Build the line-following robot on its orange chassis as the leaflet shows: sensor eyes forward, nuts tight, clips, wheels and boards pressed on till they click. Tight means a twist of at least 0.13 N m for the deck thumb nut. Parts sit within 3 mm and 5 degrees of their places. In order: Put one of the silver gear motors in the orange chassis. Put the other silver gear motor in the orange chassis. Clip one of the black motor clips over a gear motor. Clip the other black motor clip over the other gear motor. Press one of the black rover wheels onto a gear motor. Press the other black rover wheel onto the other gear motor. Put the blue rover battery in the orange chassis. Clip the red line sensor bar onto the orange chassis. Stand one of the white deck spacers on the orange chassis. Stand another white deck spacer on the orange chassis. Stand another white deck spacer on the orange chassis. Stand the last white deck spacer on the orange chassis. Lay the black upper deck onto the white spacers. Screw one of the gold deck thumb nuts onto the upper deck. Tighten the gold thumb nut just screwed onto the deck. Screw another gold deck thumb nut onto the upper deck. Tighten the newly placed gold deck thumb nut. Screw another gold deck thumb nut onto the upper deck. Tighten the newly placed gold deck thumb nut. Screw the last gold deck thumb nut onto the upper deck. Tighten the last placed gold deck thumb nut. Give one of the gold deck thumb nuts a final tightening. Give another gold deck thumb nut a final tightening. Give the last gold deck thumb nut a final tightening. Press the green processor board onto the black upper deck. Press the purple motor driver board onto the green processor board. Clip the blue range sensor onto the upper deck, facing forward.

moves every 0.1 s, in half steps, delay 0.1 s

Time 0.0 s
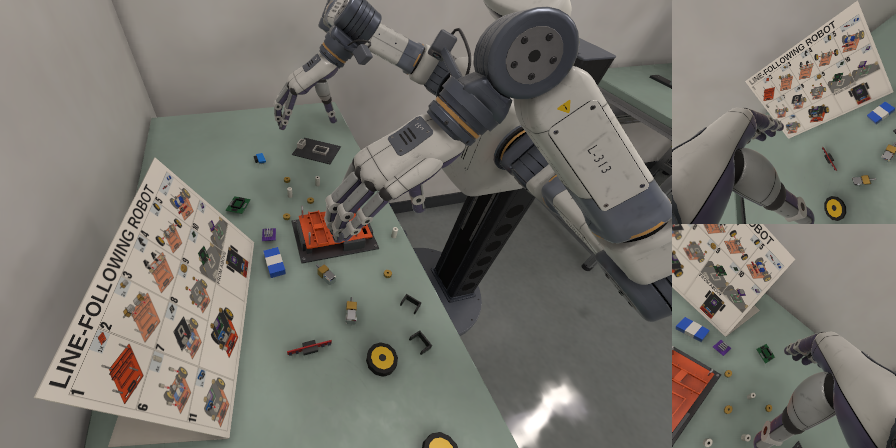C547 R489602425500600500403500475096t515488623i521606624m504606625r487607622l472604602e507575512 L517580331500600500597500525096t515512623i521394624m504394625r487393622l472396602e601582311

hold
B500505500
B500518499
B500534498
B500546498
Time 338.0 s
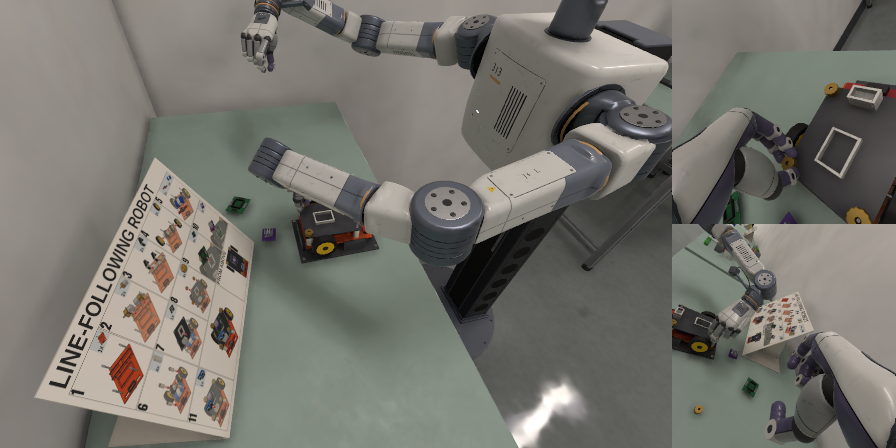C547 R460596468495594466488466407027t517518606i516576607m506544574r490540566l478539559e531592534 L486646403499600500462500408010t516467624i524443625m506441625r490457556l478458550e542590336

L500500504499584497500
L500500504499538497500
hold
hold
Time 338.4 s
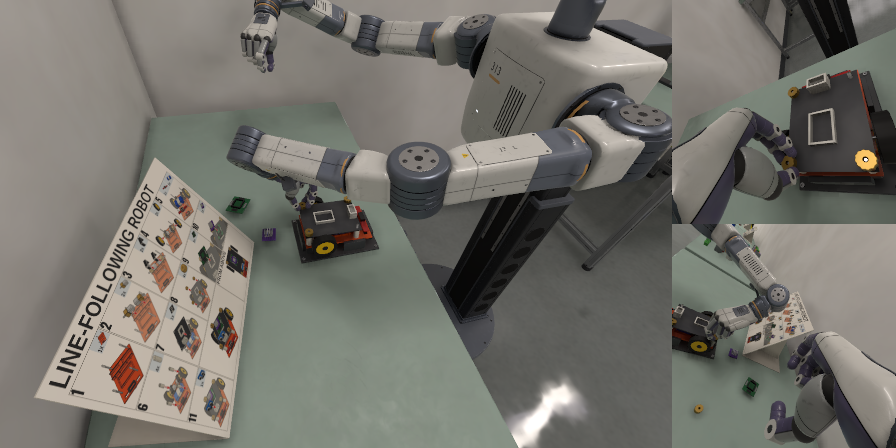C547 R460596469496594466488466407027t517518606i516576607m506544574r490540566l478539559e531592534 L486646403500600501423501437010t516467624i524442625m506441625r490457556l478458550e536588357

hold
Lt499490497i499505498m500505498
Lt500498500i500501500m500501500
Lt500502500i500498500m500498500
L499500502t500504500i500496500m500496500
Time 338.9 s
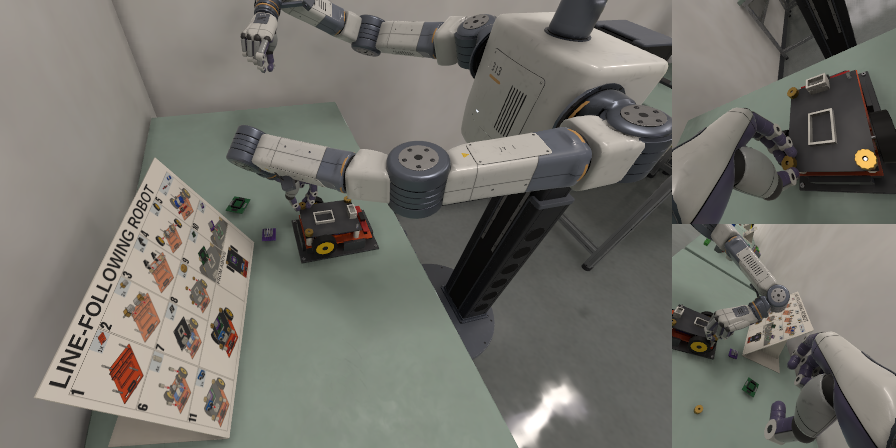C547 R460596468495594466488466407027t517518606i516576607m506544574r490540566l478539559e531592534 L486646403500600501422501437012t516468625i525442626m506440625r490457556l478458550e536588358

L499500502t499506500i500491500m500493500r500501501l500501501
Lt499506500i500491500m500495500r500503503l501503503
Lt500502500i499494500r500502506l500501504
Li499499500l500501503
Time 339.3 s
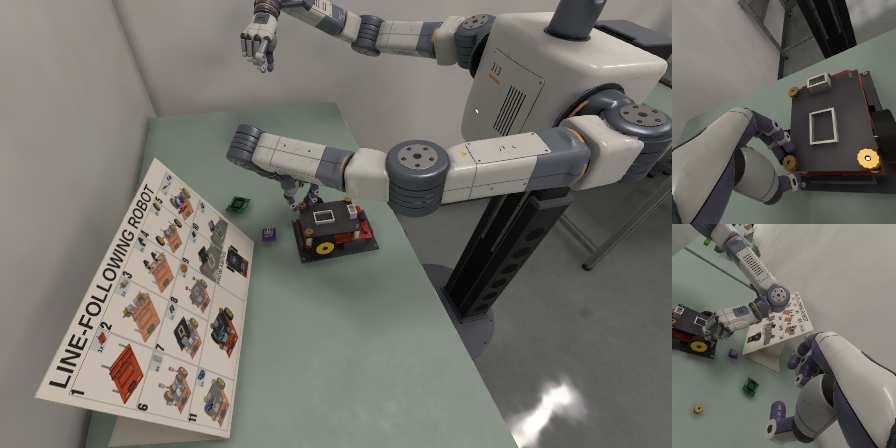C547 R460596469496594466488466407027t517518606i516576607m506544574r490540566l478539559e531592534 L485646404500600501422501437026t515474624i524433626m506433625r490459558l478460552e536588358

Lt500499500r500500503l500500505
Lr500500502
L500500500499482502500r500500502l501500504
L500502500499436502500r500500502e516506411
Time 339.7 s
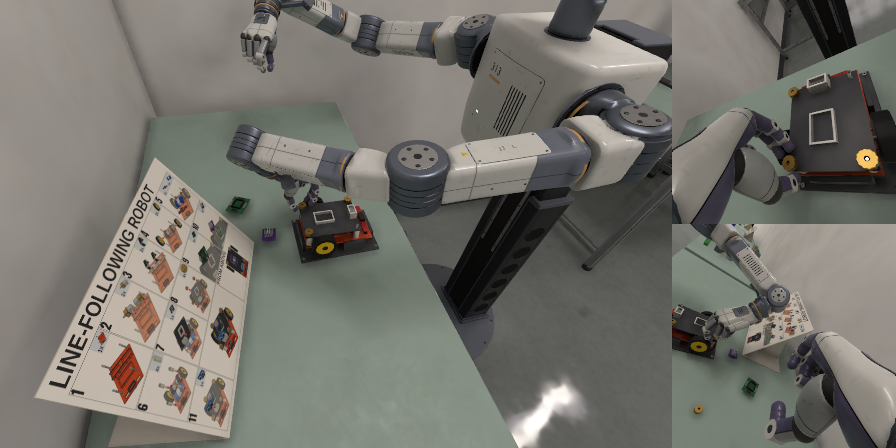C547 R460596469496594466488466407027t517518606i516576607m506544574r490540566l478539559e531592534 L485646404500600500423500436025t515473624i524433626m506433625r490460563l478461558e536588358

L499502497500396500500r500500502
L500500496502380501500r500500502e543500364
L500498500502382501500
L500498504502396501500e536466413
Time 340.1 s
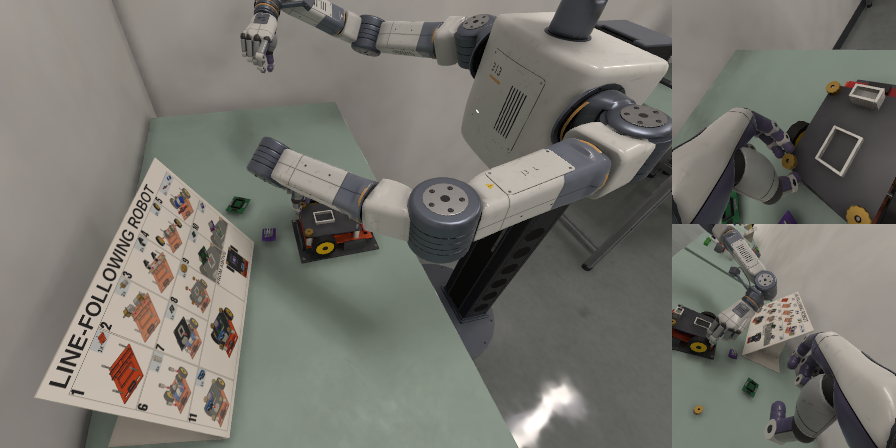C547 R460596468496594466488466407027t517518606i516576607m506544574r490540566l478539559e531592534 L485647403500600499484499401024t515473624i523434625m506433625r490460565l479461559e542589337

L500498504504410502500
L499500502502418501500
L500500500502426501500e510440478
L501498498502434501500
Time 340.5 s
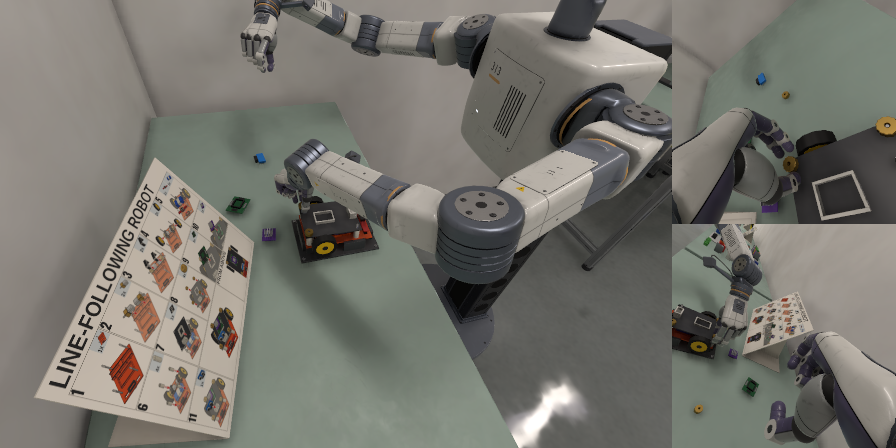C547 R460596469496594466488466407027t517518606i516576607m506544574r490540566l478539559e531592534 L485646404500600499546499411025t515473624i523433626m506433625r490460566l479461559e548581323

L502500501500436500500e501466498
L502502501501434498500
L499502502500428500500
L496498498500424500500
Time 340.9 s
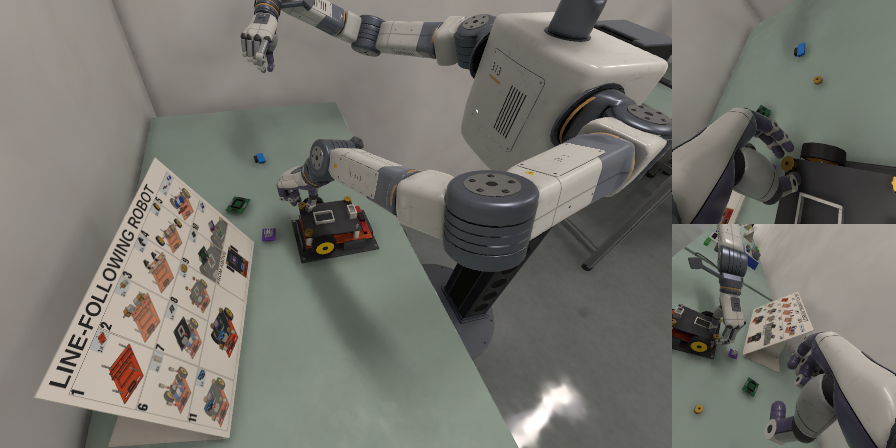C547 R460596469496594466488466407027t517518606i516576607m506544574r490540566l478539559e531592534 L486647403500600500581499441025t515473624i523433626m506433625r490460566l479461559e548573322

L497498501500420500500
L498500499500404500500
L497500501499386502500e464518571
L497500501499376502500
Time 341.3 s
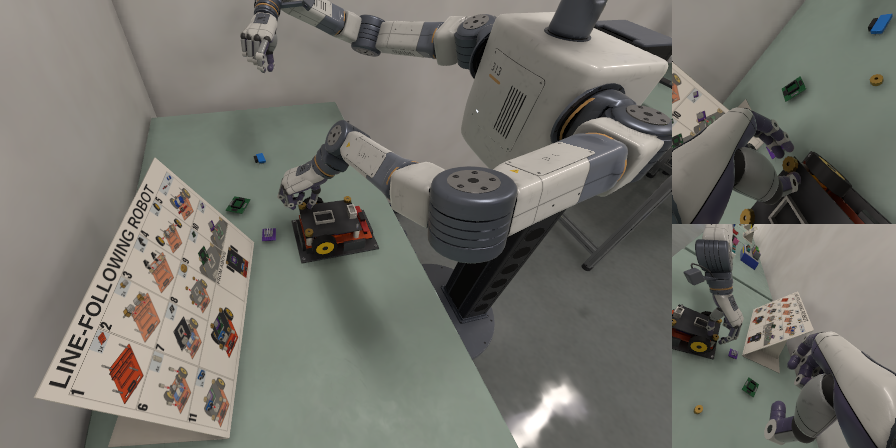C547 R460596468496594466488466407027t517518606i516576607m506544574r490540566l478539559e531592534 L485646403500600500600500500025t515473624i523433626m506433625r490460566l479461559e545576327

L499500502498374499500e463526602
L502500501499372497500
L503500499498374499500e476534608
L503504499498374499500
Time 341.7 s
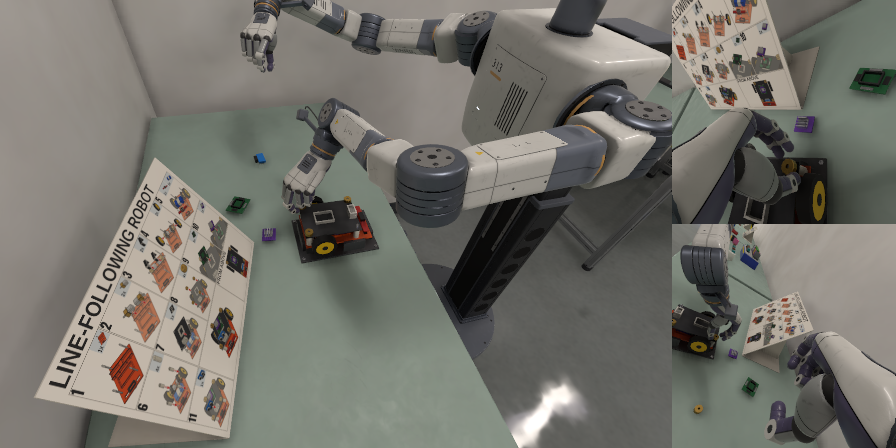C547 R460596469496594466488466407027t517518606i516576607m506544574r490540566l478539559e531591534 L485646403499600501563500578025t515473624i523433626m506433625r490460566l479461559e538581346

L502502501499384497500e491530594
L504502502500422496500
L504500500499470497500
hold
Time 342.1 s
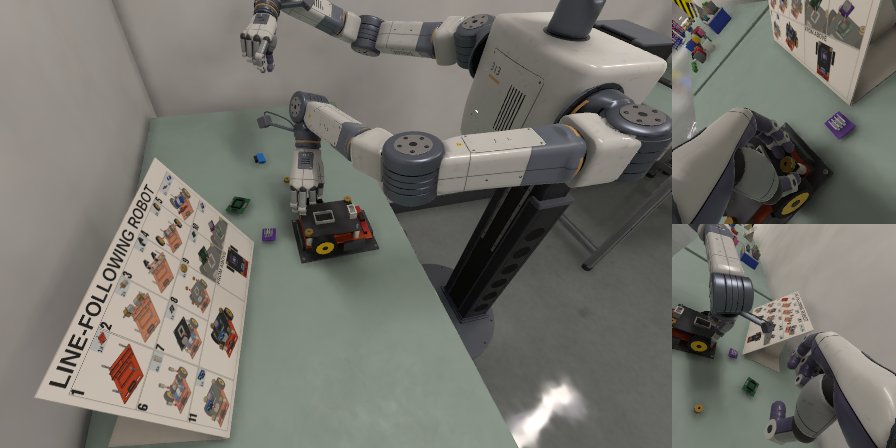C547 R460596469496594466488466407027t517518606i516576607m506544574r490540566l478539559e531592534 L485646404500600500501500600025t515473624i523433626m506433625r490460566l479461559e535587364

L501500498
hold
hold
hold
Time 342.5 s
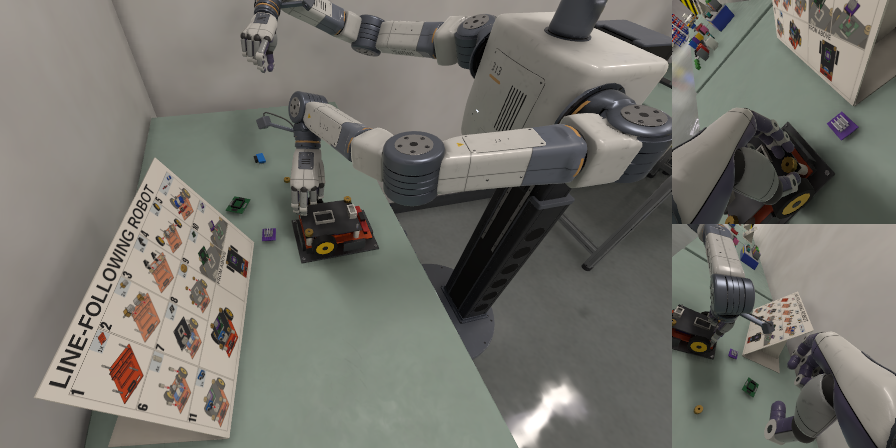C547 R460596468496594466488466407027t517518606i516576607m506544574r490540566l478539559e531592534 L485646403500600500501500600025t515473624i523433626m506433625r490460566l479461559e535588364

Lt500495500i500506500m500505500
hold
Lt500495500i500506500m500505500
Lt500500499i500506500m500505500
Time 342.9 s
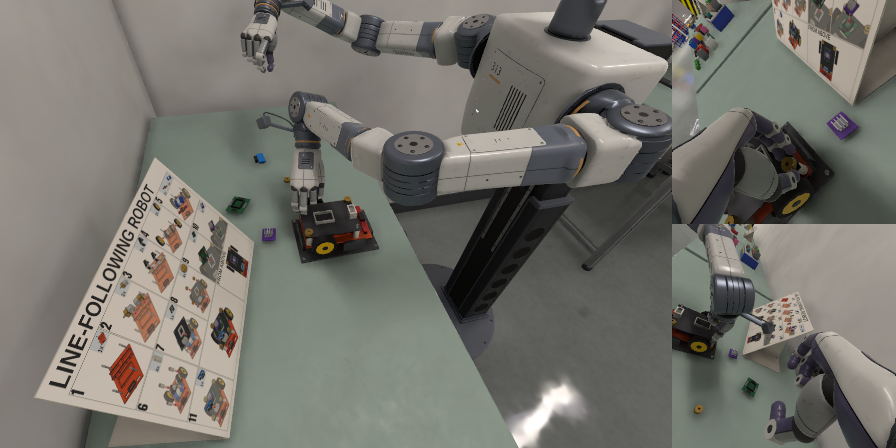C547 R460596469496594466488466407027t517518606i516576607m506544574r490540566l478539559e531592534 L485646403500600500501500600017t515470625i524438626m506438625r490460566l479461559e535588364

Lt500501500i500506500m500505500
Li500507500m500501500
Lt500496499i500502499m500502499
Lt501489497i499505497m500504497r500500498l500500499
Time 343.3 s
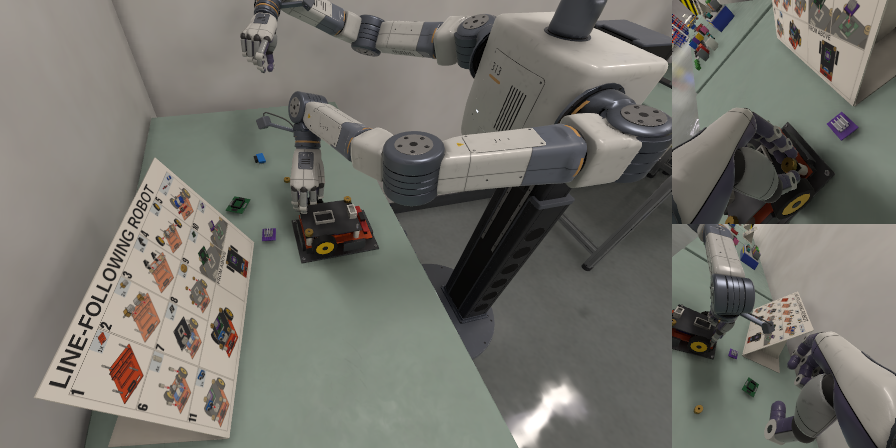C547 R460596468496594466488466407027t517518606i516576607m506544574r490540566l478539559e531592534 L485646403500600500501500600014t515471625i524444627m506440626r490460566l479461559e535587364

Lt501487496i498505497m500506497r500500497l500500497
hold
L500498500500508500500t501489497i499506498r500500497
L500498500500548500500m499506498r500500497l501499498
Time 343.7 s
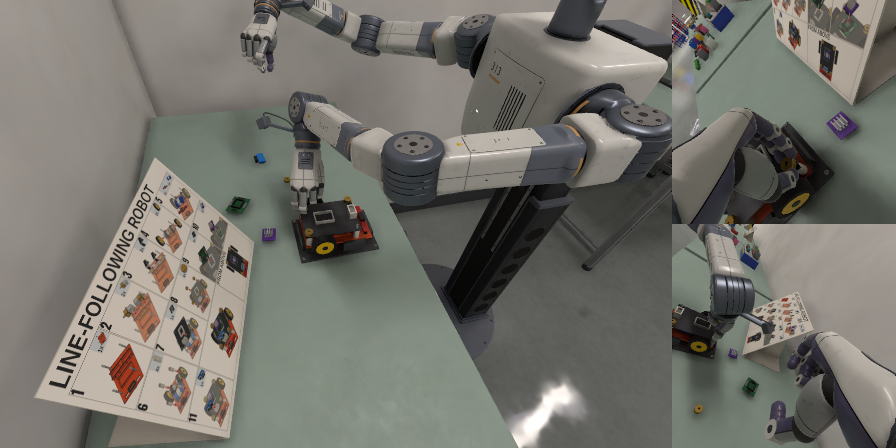C547 R460596469496594466488466407027t517518606i516576607m506544574r490540566l478539559e531592534 L485647403500600500501500600011t515468624i523443625m507441625r490460563l479461557e535588364

L498500499500594500500l501499498
L498500499500618500500r500500497l501499498e510464408
L500500500500624500500t501488497i498506498m500507498l500500498
L500500500502624501500t501486496i498507498m500507497r500499497l500500498e525464395
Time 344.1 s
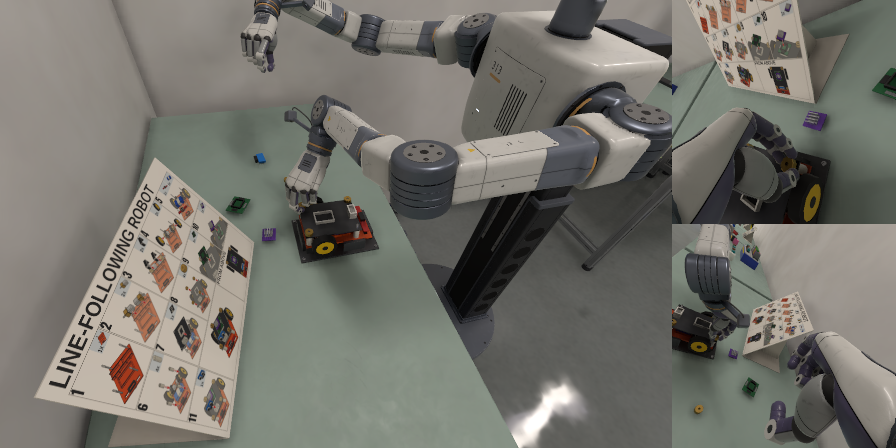C547 R460596469496594466488466407027t517518606i516576607m506544574r490540566l478539559e531592534 L485646403501600500563500578011t515469624i524444625m506441625r490460560l479459554e536584352

L500500500502624501500t501484495i498508497l500500498
L500500500500624500500l500499498e537472403
L500500500500622500500m500507497r499499499
L498500499502604501500t500484495r499499499
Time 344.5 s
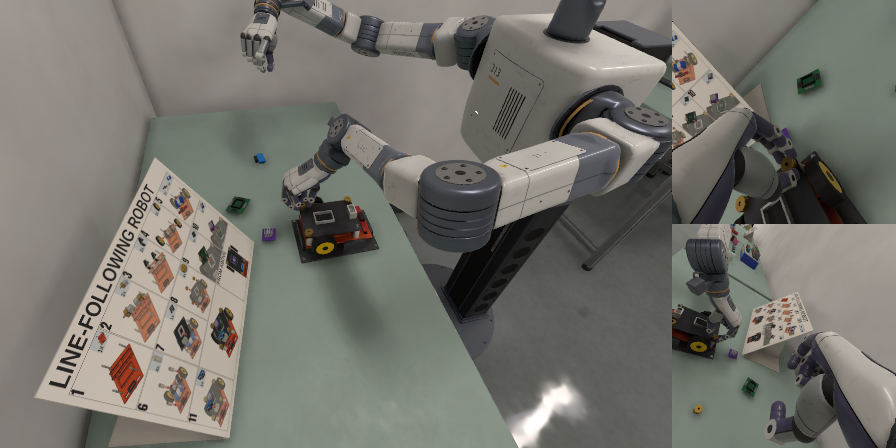C547 R460596469495594466488466407027t517518606i516576607m506544574r490540566l478539559e531593534 L485647404500600499600500500010t516468624i524444625m506442625r491459557l479459552e542577332

L498500499503588499500e523472464
L499500497503578499500
L498500499503572499500
L496500498502566501500
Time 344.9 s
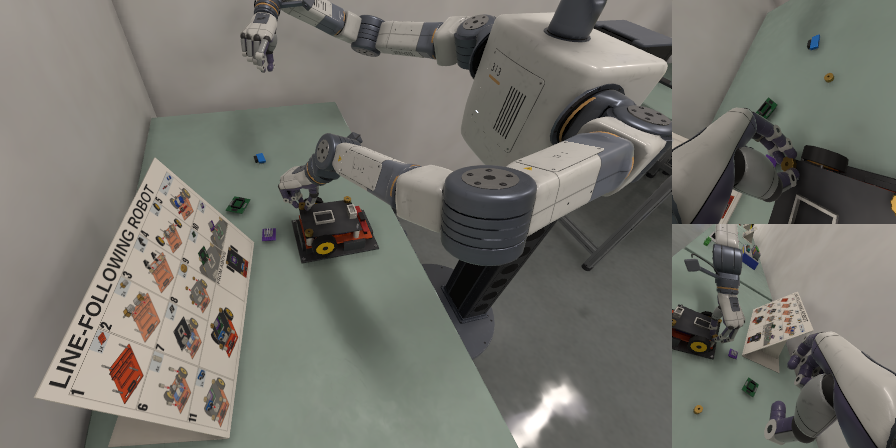C547 R460596469496594466488466407027t517518606i516576607m506544574r490540566l478539559e531592534 L486647404500600499581499441010t515468624i524444625m506442625r490458556l478459551e547572323

L496500498502564501500
L496500500500564500500e503560497
L496500500500570500500e501588507
L498500499501580498500
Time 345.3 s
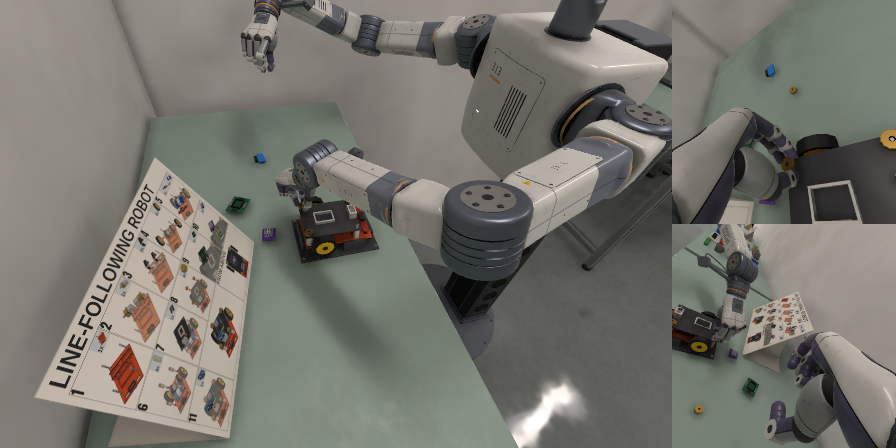C547 R460596469496594466488466407027t517518606i516576607m506544574r490540566l478539559e531592534 L486647404499600499546499411010t516468624i524444625m506442625r490458556l478459551e548578322

L498500499501586498500
L497500501501598498500
L497502501501612498500
L497502501501622498500
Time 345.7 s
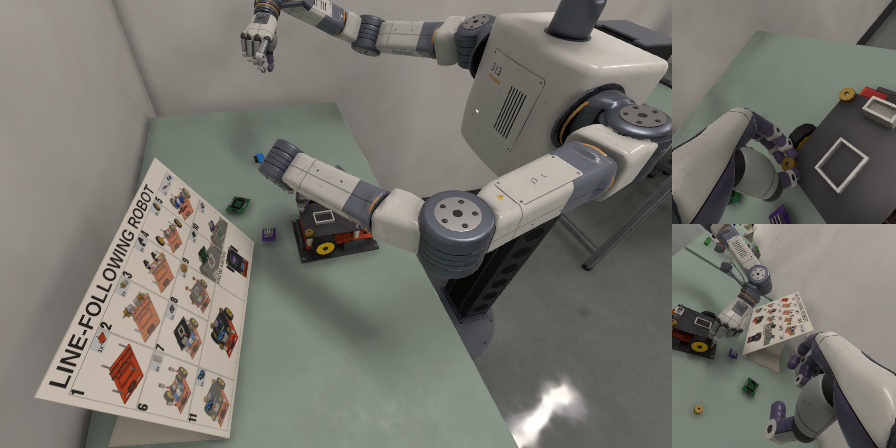C547 R460596468495594466488466407027t517518606i516576607m506544574r490540566l478539559e531592534 L486647403499600500482500402010t516468624i524444625m506442625r490458556l478459551e545590330

L497500501499620497500t498484495i498508497r500499499e456484653
L498498504499584497500
L500498504498536499500
hold
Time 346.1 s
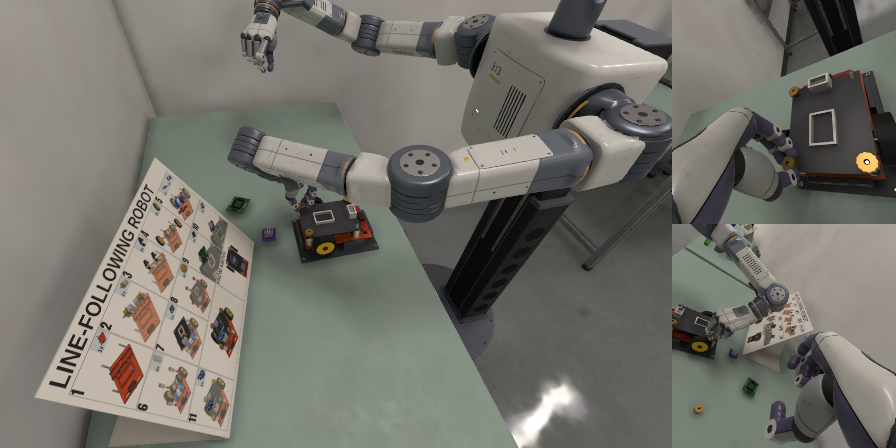C547 R460596469496594466488466407027t517518606i516576607m506544574r490540566l478539559e531592534 L486647403500600501424500435010t516468624i524443625m506442625r490457556l478459551e536589356

hold
L498500504
hold
hold
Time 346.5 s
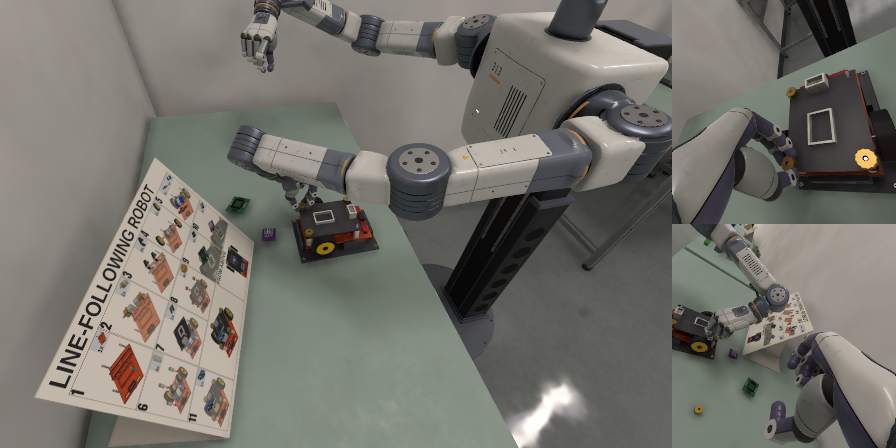C547 R460596468495594466488466407027t517518606i516576607m506544574r490540566l478539559e531592534 L486647403499600500423500437010t516468624i524443625m506442625r490457556l478459551e536589357

Lt498491497i499505498m500504498
Lt500498500i500501500m500501500
Lt500502500i500498500m500498500
Lt500504500i500496500m500496500
Lt499506500i500491500m500493500r500501501l500501501
Lt499506500i500491500r500503503l500501504
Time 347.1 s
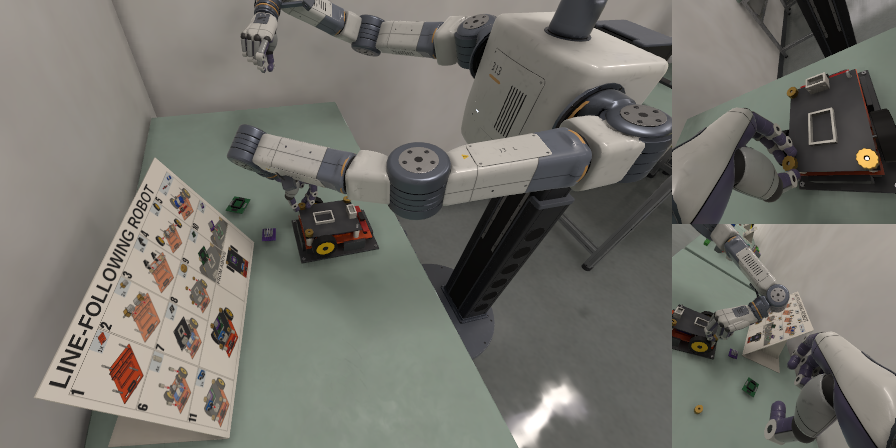C547 R460596469496594466488466407027t517518606i516576607m506544574r490540566l478539559e531592534 L485647403499600500423500437015t516470624i524441626m506440625r490457556l478459551e536589358

Lt499502500i499494500m500496500r500502506l500501503
Lt500499500i499498500r500501504l501501506
Li500501500m500498500r500500503
Lt500499500i500501500r500500502l501501504
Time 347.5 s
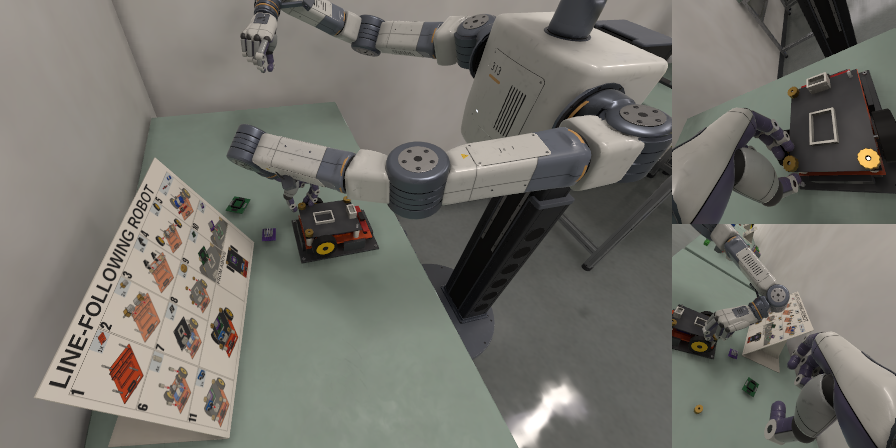C547 R460596469496594466488466407027t517518606i516576607m506544574r490540566l478539559e531592534 L485646404500600500423500436026t515474624i524432626m506434625r490460561l478460555e536589358

L500500500500482500500r500500502l500500502
L500500500500436500500m501498501r500500502
L499500497500398500500r500500502l500500501e534512370
L500500496502380501500r500500502
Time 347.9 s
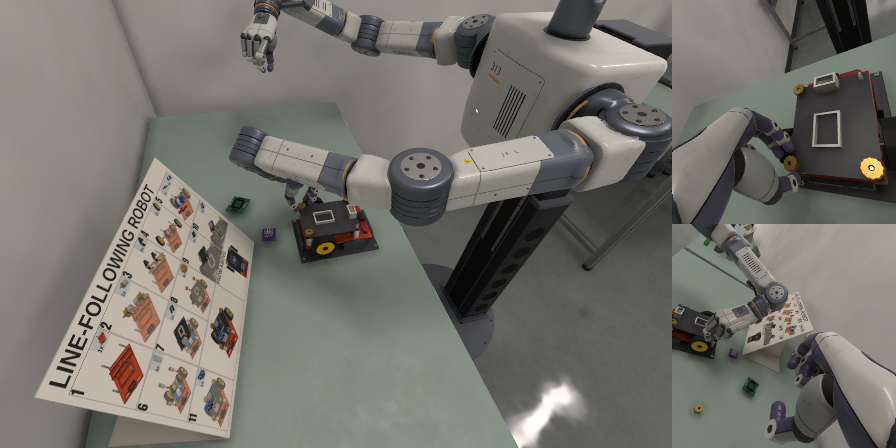C547 R460596469496594466488466407027t517518606i516576607m506544574r490540566l478539559e531592534 L485647404500600499436499423025t515473624i524433626m506433625r490460564l478461559e537590351

L497498503504382502500m500501500r500500502e545490384
L497500507504396502500e536470413
L499500506502410501500i500498500e528454438
L501500503502418501500i500497500
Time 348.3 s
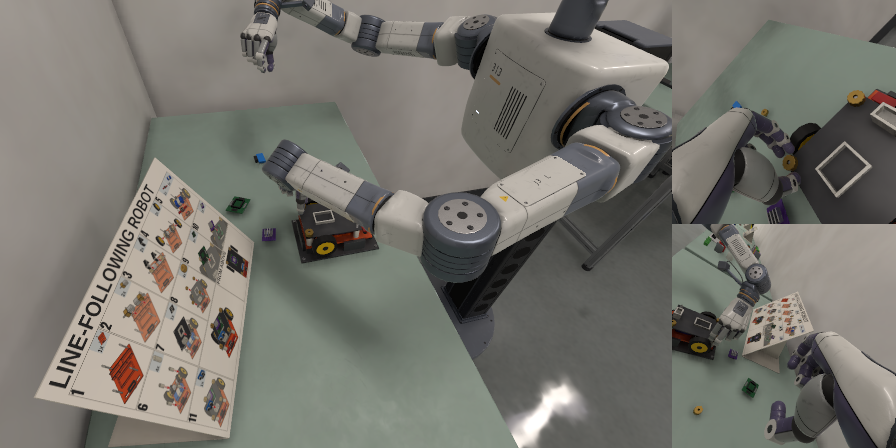C547 R460596468495594466488466407027t517518606i516576607m506544574r490540566l478539559e531592534 L485646403500600499511499401024t515473624i523436625m507433626r490460566l479461560e546588327

L501498498502424501500i500499500
L501500498502432501500
Re500500500 L500500500501434498500e502482495
L501502503501430498500e503528497
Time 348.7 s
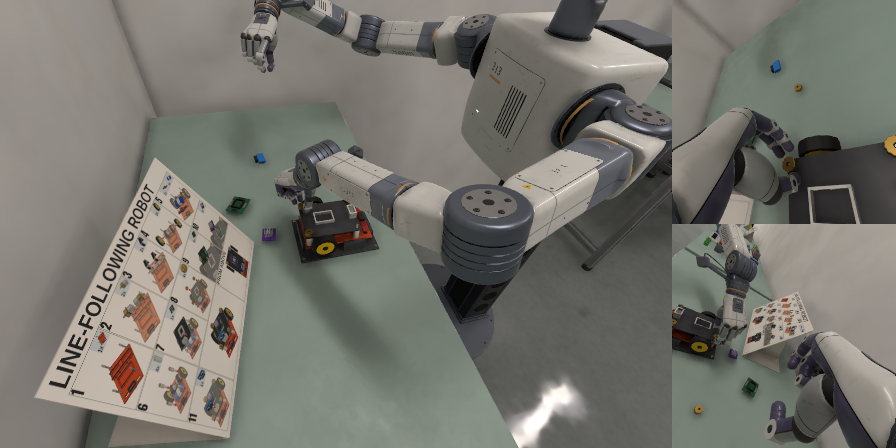C547 R460596468496594466488466407027t517518606i516576607m506544574r490540566l478539559e531592534 L485646403499600500561500421025t515474624i524433625m507433626r490460566l479461560e548578321

L500500500500418500500e503560503
L497500497499410502500
L496498498499398502500
L497500501500384500500
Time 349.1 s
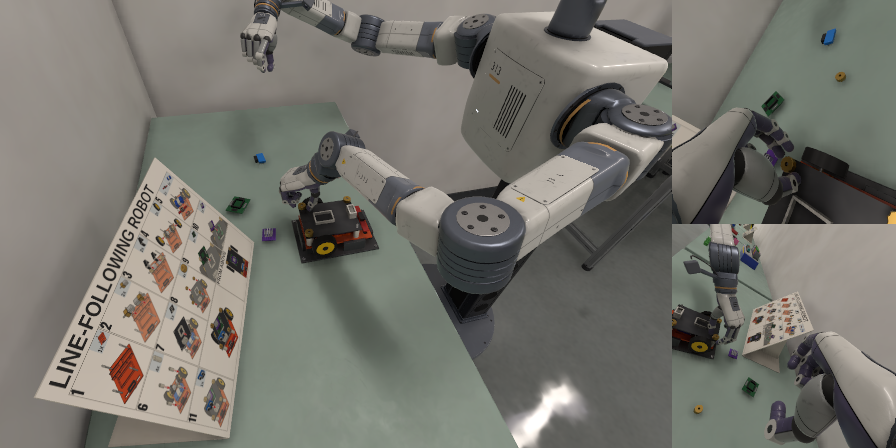C547 R460596468496594466488466407027t517518606i516576607m506544574r490540566l478539559e531592534 L485647403500600500594500465025t515474624i524433625m507433626r490460566l479461560e549585322

L497500501500376500500e458522589
L500502500498374499500
L500500500496374498500
L502500501497374497500e468502615
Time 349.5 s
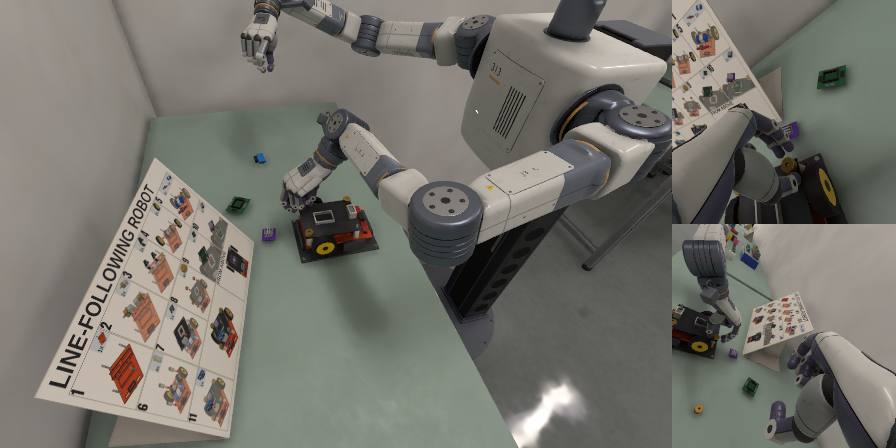C547 R460596469496594466488466407027t517518606i516576607m506544574r490540566l478539559e531593534 L485647403500600501588500547025t515474624i524433625m507433626r490460566l479461560e541591338

L504502502499374497500e472478612
L501500503498376499500e481482607
L502500501496410498500e489490578
L502498501497458497500
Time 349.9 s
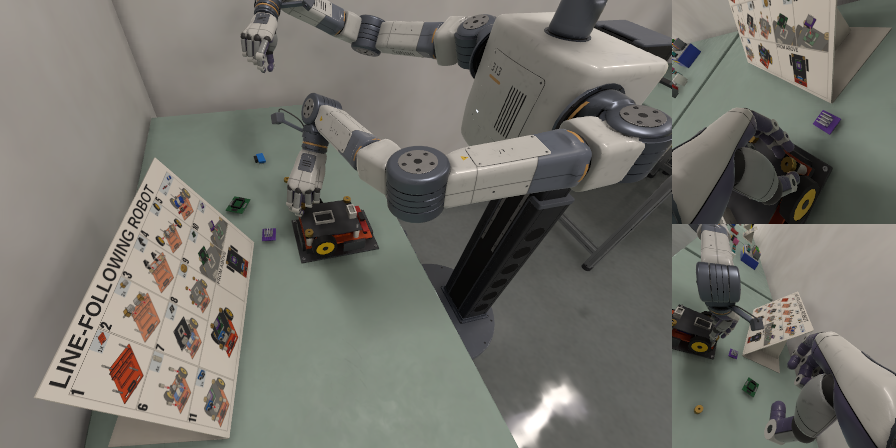C547 R460596469496594466488466407027t517518606i516576607m506544574r490540566l478539559e531592534 L485647403499600501519499598024t515473624i524433625m507433626r490460566l479461560e536590360

L503498499498490499500
hold
hold
Lt500495500i500505500m500506500
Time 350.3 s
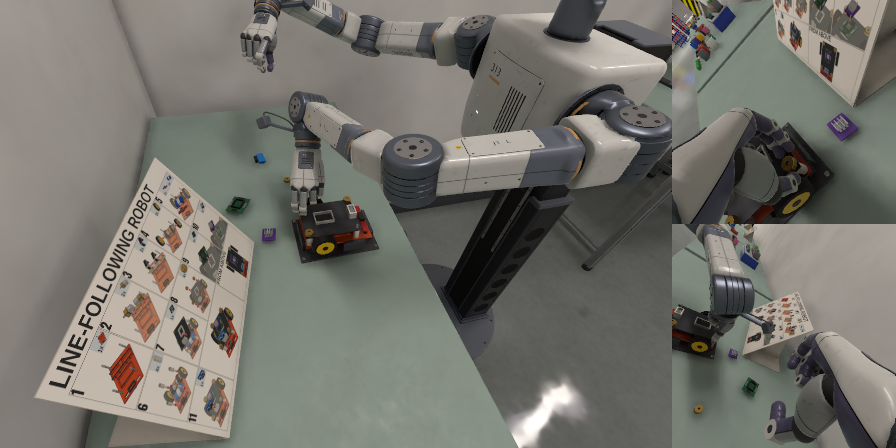C547 R460596468496594466488466407027t517518606i516576607m506544574r490540566l478539559e531593534 L485646403500600499500501600025t515473624i524433625m507433626r490460566l479461560e535589365

hold
Li500505500m500506500
Lt500496500i500505500
Lt500496500i500505500m500501499
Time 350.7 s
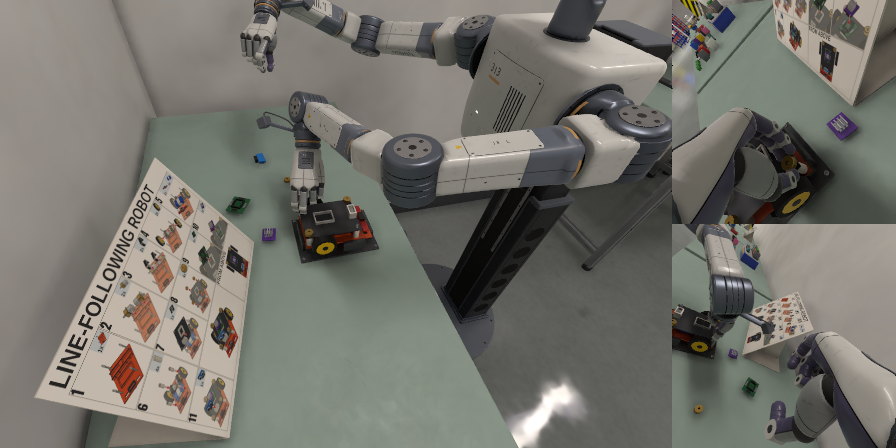C547 R460596469496594466488466407027t517518606i516576607m506544574r490540566l478539559e531593534 L485646403500600499501501600016t515469624i524438625m507438626r490460566l479461560e535589365

Lt500501500i500506500
Lt500496499i500502499m499504499
Lt501490497i499504498m499507498r500499498l500500498
L500500500503514499500t501487496i499505497m499508497r500500497l501500497
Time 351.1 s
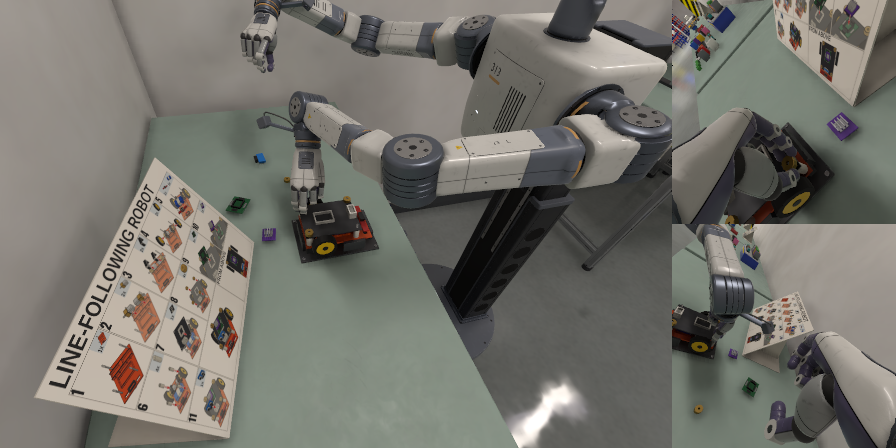C547 R460596469496594466488466407027t517518606i516576607m506544574r490540566l478539559e531593534 L485646403500600499501501600013t515469625i524441626m507439625r490460566l479461560e535589365

L498502499501558498500r500500497
L498500499500602500500t501488496i499506498r500500497l501499497e505470421
L498500499500622500500t501487496r500500497
L498500499502626501500t501485495m500508497r500500497l500500498e519464399
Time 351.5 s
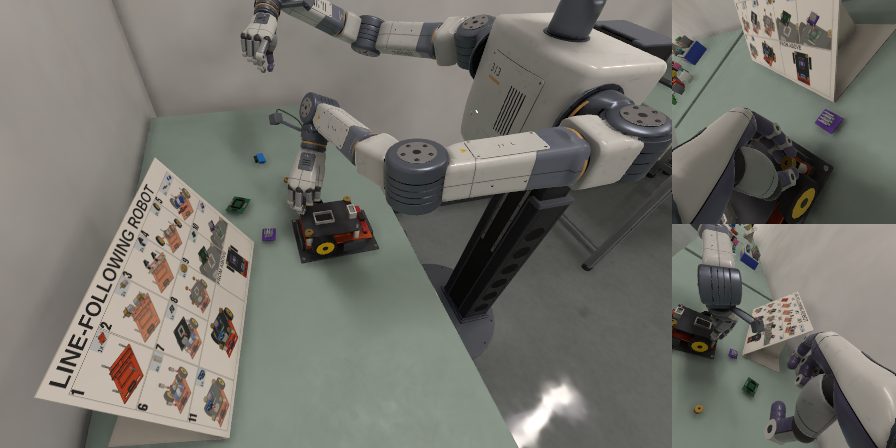C547 R460596469496594466488466407027t517518606i516576607m506544574r490540566l478539559e531593534 L485647403500600500537500593010t515467624i524442625m505441625r490460563l479461557e536586356

L498500499502626501500t501484495i498507498r500500497l500500498
L498500499500626500500t501483494l500500498e535472397
L497502501500626500500r500499497l500499498
L497500501502620501500l500499498e538478419
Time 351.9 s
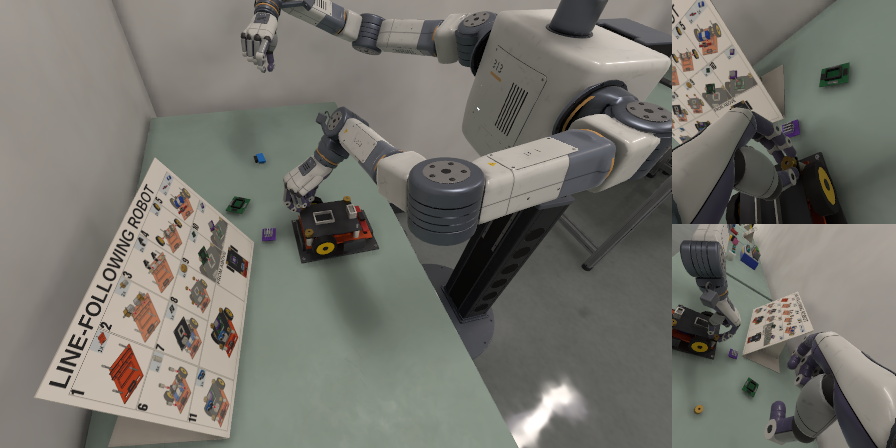C547 R460596469496594466488466407027t517518606i516576607m506544574r490540566l478539559e531592534 L485647403501600499596500529010t516467624i524442625m505441625r490460559l479460554e541580335

L497500501502602501500e527470444
L497500501503586499500r499499499l500499499
Re500500500 L497500501503576499500e510476483
L497500501503570499500
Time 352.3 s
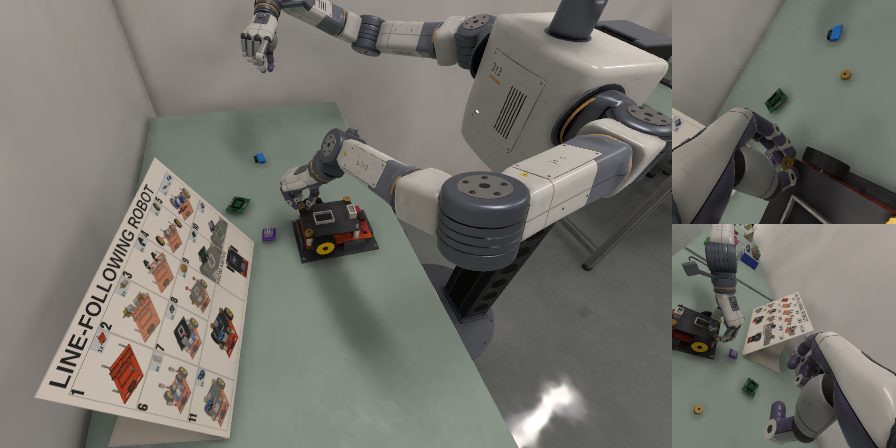C547 R460596468495594466488466407027t517518606i516576607m506544574r490540566l478539559e531592534 L486647403500600499589499455010t516467624i523442625m505441625r490459557l478459552e547575323

L497500501502566501500t500483495r500499499l500500499
L497500503502564501500
L497500503502566501500e502566501
L497500501500572500500
